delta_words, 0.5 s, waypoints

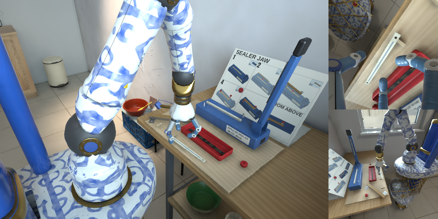R 57 533 655, -1 100 0, 75 1 66, 60, tips 0 -47 147, 30 17 137, -28 16 135. Base. Camera 1355, 0 54 84, 100 1 0

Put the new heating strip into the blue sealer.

R right 0 close 27t500522486i491495496m508496498
